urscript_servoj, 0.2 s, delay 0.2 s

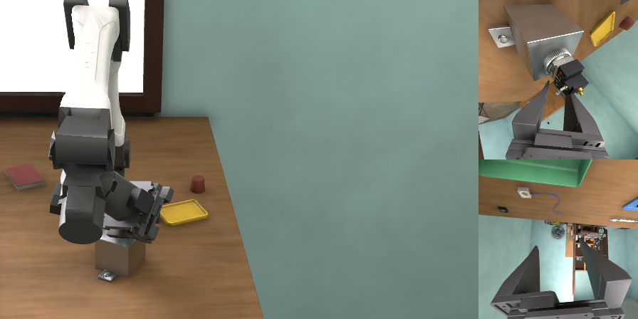R joints -15 -47 141 37 68 -33, 296 -319 140, 77 18 -61, -38 90 -20, 75. L joints -2 19 101 82 132 64, 300 394 80, -31 66 -69, -73 30 62, 32. Camera 1346 465 758, -89 5 -46, 2 100 7
servoj([-0.2547, -0.8140, 2.4633, 0.6445, 1.1926, -0.5737]) # right
rq_move(0) # right
servoj([-0.0398, 0.3380, 1.7639, 1.4370, 2.3017, 1.1140]) # left
rq_move(147) # left

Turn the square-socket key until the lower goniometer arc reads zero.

servoj([-0.0356, 0.3443, 1.7638, 1.4420, 2.3081, 1.1161]) # left
rq_move(233) # left
